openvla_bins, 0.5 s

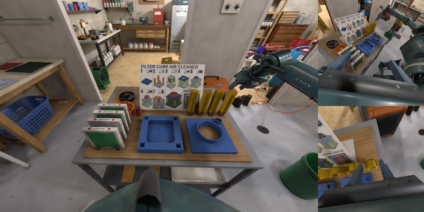R 409 -99 593, 1 29 96, 100 2 -2, 47. L -357 -43 177, 76 14 63, 46 58 -68, 110. Base. Head -4 41. Camera 549, 0 -75 -66

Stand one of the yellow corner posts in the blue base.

128 145 151 126 128 128 109 128 128 128 128 128 128 255 128 128 128 128 128
